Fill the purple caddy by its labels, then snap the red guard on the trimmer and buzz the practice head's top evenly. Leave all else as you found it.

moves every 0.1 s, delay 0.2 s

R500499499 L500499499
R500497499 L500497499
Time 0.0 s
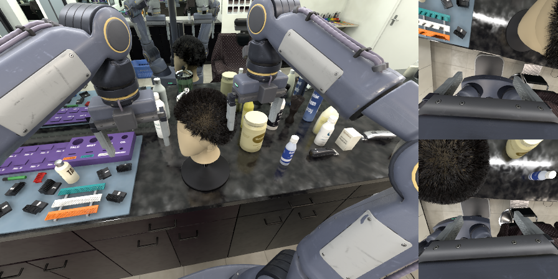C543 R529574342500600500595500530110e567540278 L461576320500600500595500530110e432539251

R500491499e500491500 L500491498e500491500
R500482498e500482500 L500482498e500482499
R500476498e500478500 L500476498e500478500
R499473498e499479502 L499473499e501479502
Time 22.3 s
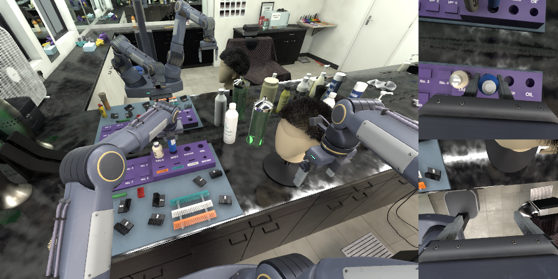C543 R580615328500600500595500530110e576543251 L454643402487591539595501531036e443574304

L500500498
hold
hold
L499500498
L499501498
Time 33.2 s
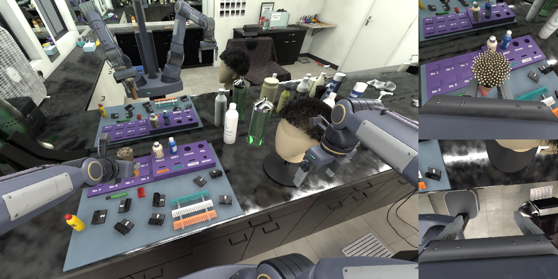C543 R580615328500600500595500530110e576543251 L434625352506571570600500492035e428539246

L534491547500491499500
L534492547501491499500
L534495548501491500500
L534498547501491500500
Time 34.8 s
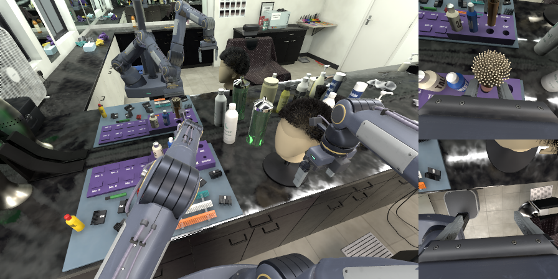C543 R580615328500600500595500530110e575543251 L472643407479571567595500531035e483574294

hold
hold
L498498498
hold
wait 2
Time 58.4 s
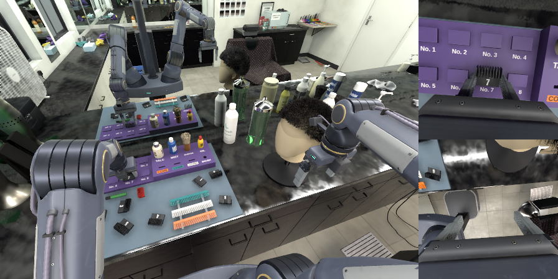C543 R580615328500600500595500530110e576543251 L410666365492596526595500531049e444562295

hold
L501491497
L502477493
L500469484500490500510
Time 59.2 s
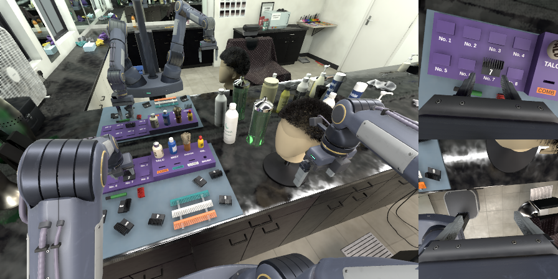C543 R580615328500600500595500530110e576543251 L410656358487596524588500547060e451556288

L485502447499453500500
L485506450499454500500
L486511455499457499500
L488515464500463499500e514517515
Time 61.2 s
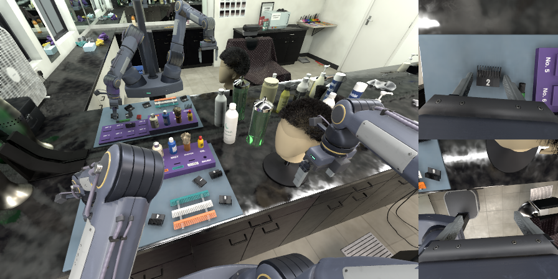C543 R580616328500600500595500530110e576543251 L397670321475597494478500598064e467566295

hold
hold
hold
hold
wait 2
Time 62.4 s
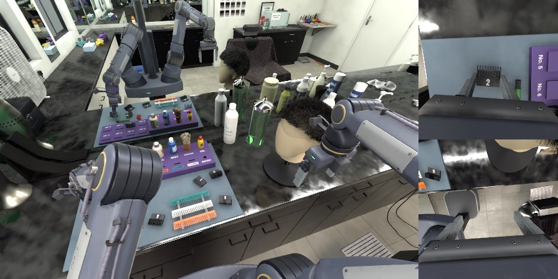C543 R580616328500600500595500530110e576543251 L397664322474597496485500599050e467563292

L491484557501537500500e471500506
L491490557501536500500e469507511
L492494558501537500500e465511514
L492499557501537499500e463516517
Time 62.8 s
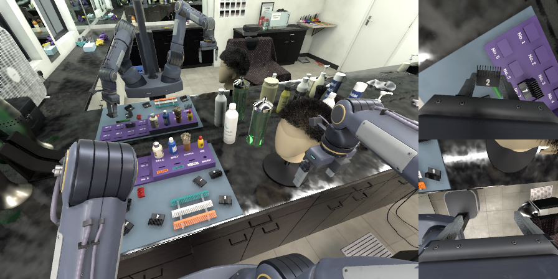C543 R580615328500600500595500530110e576543251 L394655343476597509536501593050e457559291

L493504555501537499500
L494510546501534500500
L496516535501529500500
L498519519501520500500
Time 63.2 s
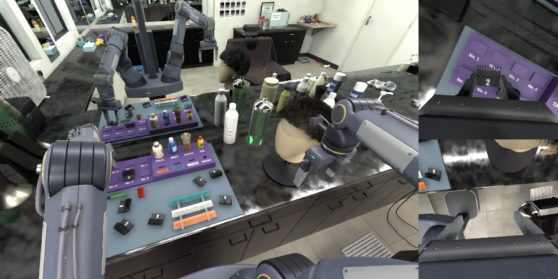C543 R580615328500600500595500530110e576543251 L390654369485597520580500560050e441566298

L499519507500511499500
L501511500
L501504499500501500500
hold
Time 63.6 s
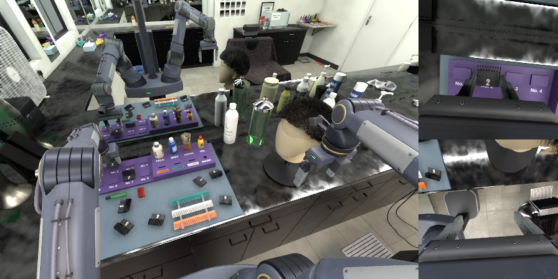C543 R580615328500600500595500530110e576543251 L389661379492597524595500531050e432575303

hold
L499503498
L499505498499500500500
L500505498
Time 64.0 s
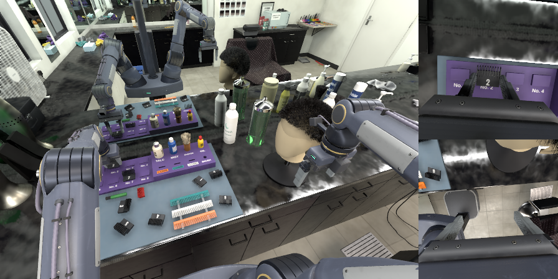C543 R580615328500600500595500530110e576543251 L389663379492597524595500530050e432575303

L500503499
L500502499
L500503499
L500504499
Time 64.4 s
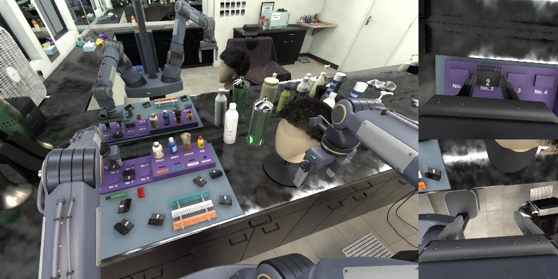C543 R580615328500600500595500530110e576543251 L389665379492597523595500530050e431577304

L500504498
L500502498
hold
L500501498499500499500
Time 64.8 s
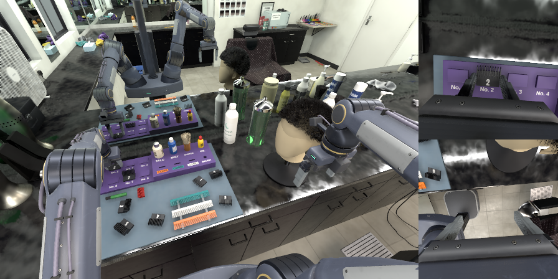C543 R580615328500600500595500530110e576543251 L389666379492597524595500530050e431577304

hold
hold
L500501498500500500510
L500501498500500500505
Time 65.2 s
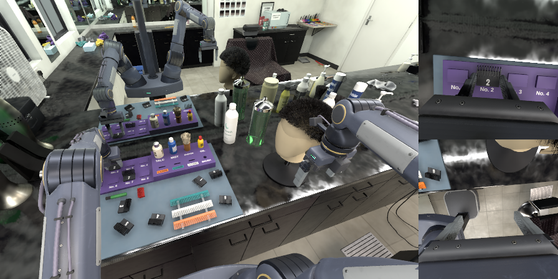C543 R580615328500600500595500530110e576543251 L389666379492597524595500530050e431577304

hold
hold
L500497498
L501484496
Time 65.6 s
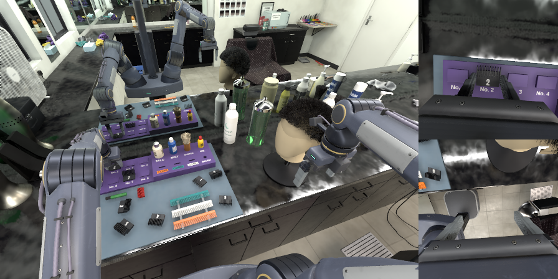C543 R580615328500600500595500530110e576543251 L389667379492597524595500530058e431577304

L502472491500502500510
L507469482500516500500
L512471473500531500500
L517479463500540500500e487466467
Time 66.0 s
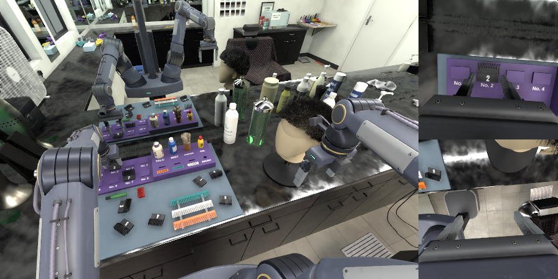C543 R580615328500600500595500530110e576543250 L389661377493597524596500529055e432573302

L520488457500543499500e485471466
L522494454500544499500
L522499452500545500500
L523503452500545500500
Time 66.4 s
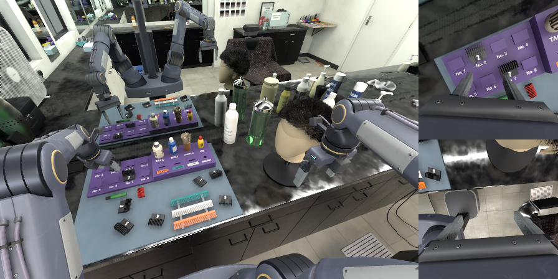C543 R580615328500600500595500530110e576543251 L397652363506597524597500475065e427559288

L523506454500544499500
L521510458500543499500
L518514464500539500500
L514518475500530500500e496503502
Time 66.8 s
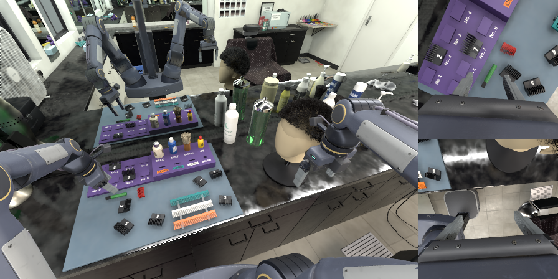C543 R580615328500600500595500530110e576543251 L407653343520597516560500420065e419551274

L511518486499522499500
L506511494499511500500
L501503498500503500500
hold
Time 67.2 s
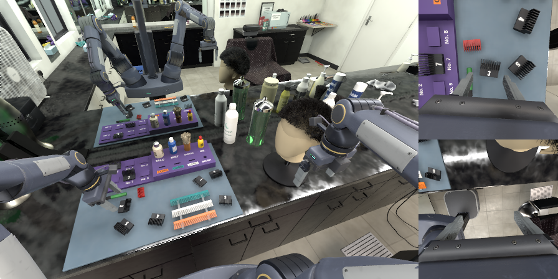C543 R580615328500600500595500530110e576543251 L414660332526597504516500401065e417552273

hold
L501505500
L503511500
L504514500
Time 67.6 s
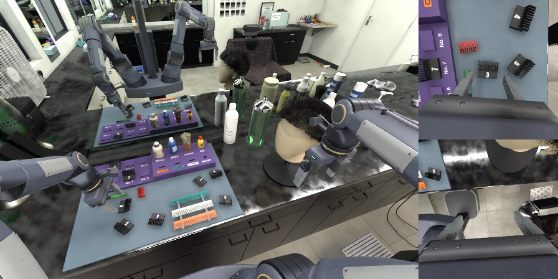C543 R580615328500600500595500530110e576543251 L414661332526597503514500401065e416552274

L504513500
L504512499
L503511499
L502507499
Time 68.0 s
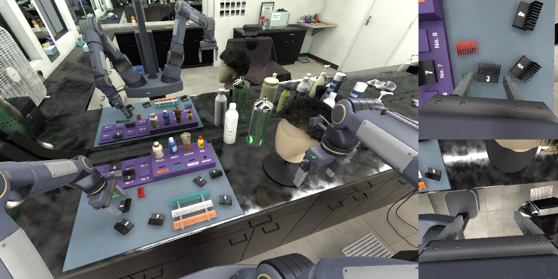C543 R580615328500600500595500530110e576543251 L415666332526597503514500401065e416554277

hold
hold
L500499499500500501481
hold
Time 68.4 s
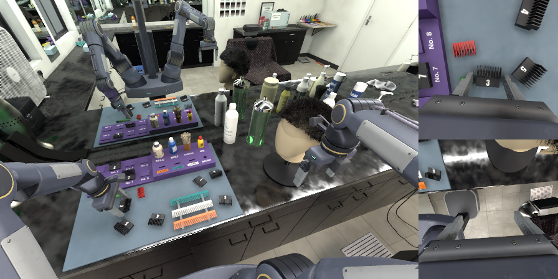C543 R580615328500600500595500530110e576543251 L416670332526597503514500401065e416556278

hold
hold
hold
hold
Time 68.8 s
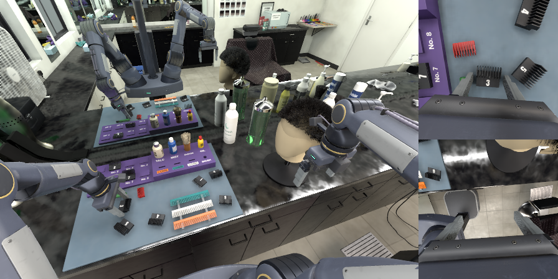C543 R580615328500600500595500530110e576543251 L416670332525597503514500401065e416556278

hold
hold
L500499499501500499495
hold
L499499499500500500500
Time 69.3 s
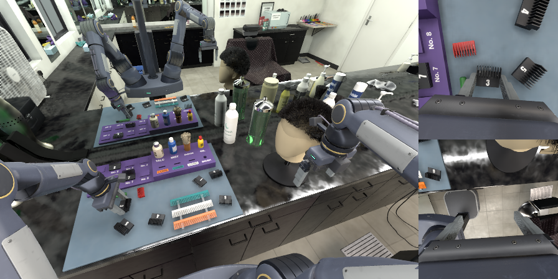C543 R580615328500600500595500530110e576543251 L416670332525597503514500401050e416556278

hold
L500500499
L500498499500499500500
L500485501500495500500
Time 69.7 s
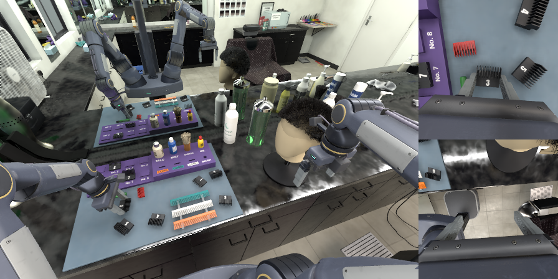C543 R580615328500600500595500530110e576543251 L416669332526597504514500401050e416556278

L499472505500489500500
L496466520500476500500
L494468535500464500500
L491474546500458500500
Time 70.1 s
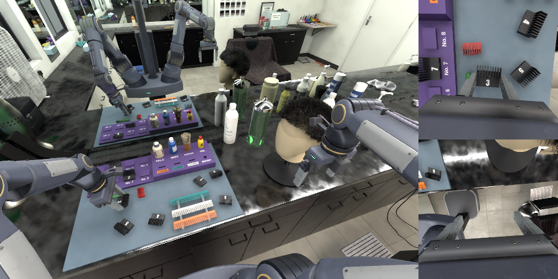C543 R580615328500600500595500530110e576543251 L416662334525597507527500404050e417553275

L490481551500456500500e524506522
L489488554500455500500
L489493554501455500500
L488501551501456501500
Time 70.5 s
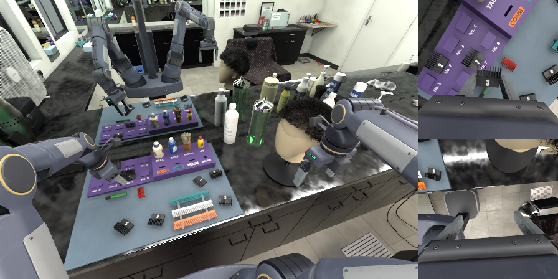C543 R580615328500600500595500530110e576543251 L411651355516597520579499439050e425553280

L488507549501456501500
L490515541501460500500
L492521529501466500500
L494524515500477500500
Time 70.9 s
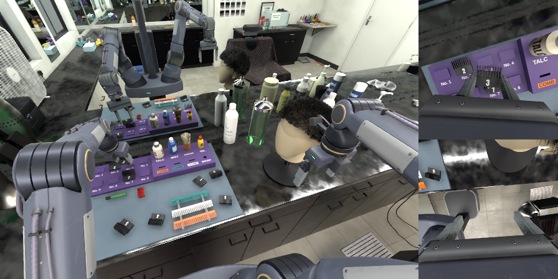C543 R580615328500600500595500530110e576543251 L406653378500597526600500501050e436564295

L498522505500488500500
L498513499501495500500
L499504498
hold
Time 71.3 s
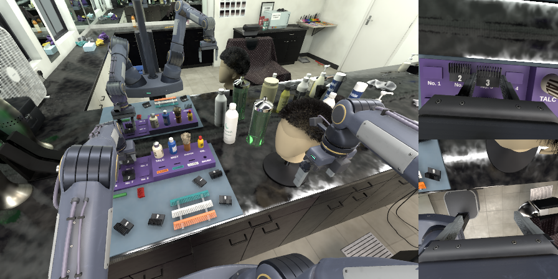C543 R580615328500600500595500530110e576543250 L405662384492597524595500530050e441575304

hold
L500502499498500500500
L500504499496500499500
L500504499
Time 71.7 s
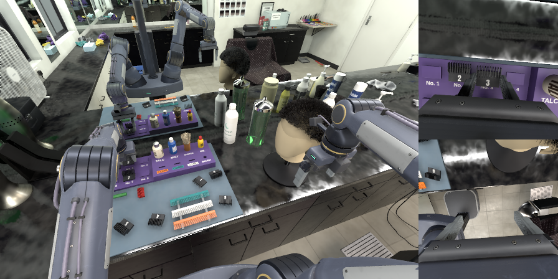C543 R580615328500600500595500530110e576543251 L405663384492597525595500531050e441575304

L499502499
L499503499
L499504499
L500504499
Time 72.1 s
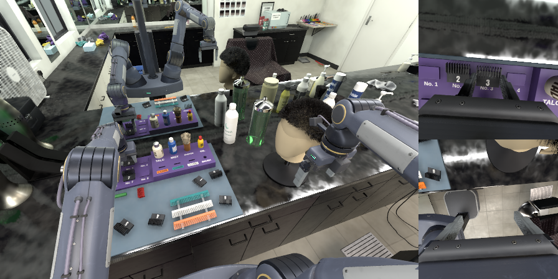C543 R580615328500600500595500530110e576543251 L405665384493597521595500531050e440578306

L500504498
hold
hold
hold
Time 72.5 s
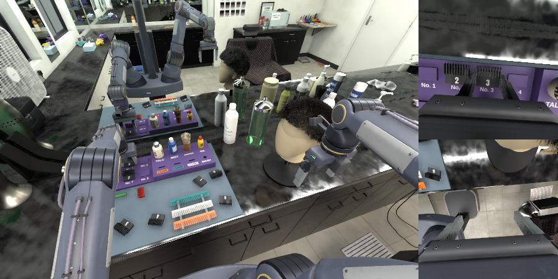C543 R580615328500600500595500530110e576543251 L405667384493597522595500531050e440578306

L500500498500500500510
L500500498500500500505
hold
hold
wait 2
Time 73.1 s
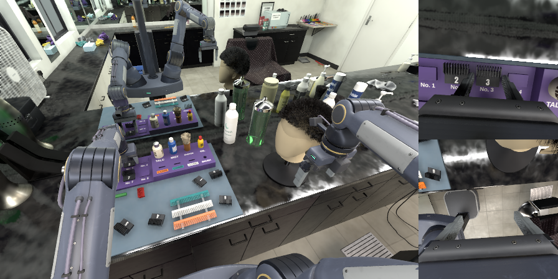C543 R580615328500600500595500530110e576543251 L405667384493597522595500531060e440578306

L500491497e504498499
L501478494
L503469488500492500500
L505469480500477500500
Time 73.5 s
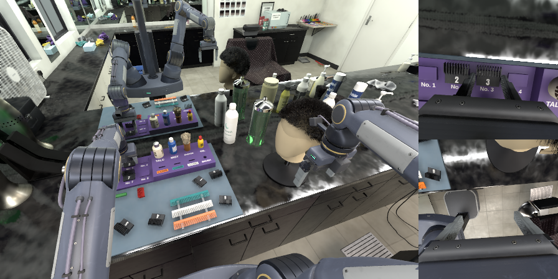C543 R580615328500600500595500530110e576543251 L405665384493597522595500531055e441578306

L508475470500466500510
L510483462500460501500
L511489456500457501500e543486483
L513493452500456500500e545491483
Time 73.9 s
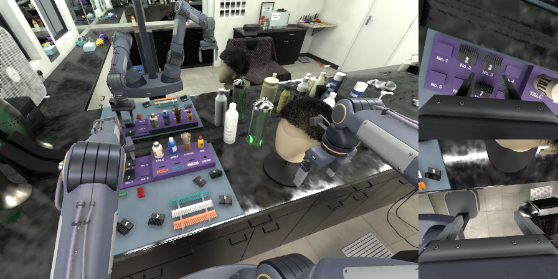C543 R580615328500600500595500530110e576543251 L407653376487597519582500557055e449568300

L513496451500456500500
L514498450500456501500
L514501449500456501500
L514503448499456501500
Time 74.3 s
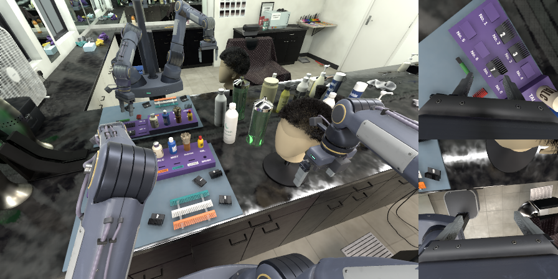C543 R580615328500600500595500530110e576543251 L413650356478597507530500595065e467563292

L514506450499457500500e532510491
L514508452499457500500
L513511455499458501500
L511514459499459501500
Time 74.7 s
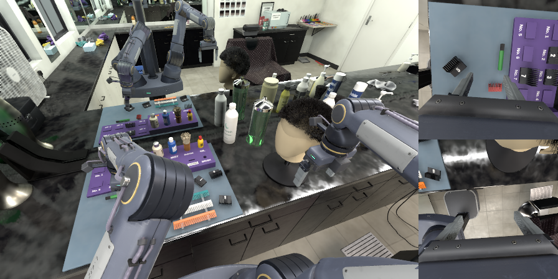C543 R580615328500600500595500530110e576543251 L420651334477597492464500593065e483565286

L508516468499465500500
L503517479500475500500
L500515488500485500500
L500507495500494500500
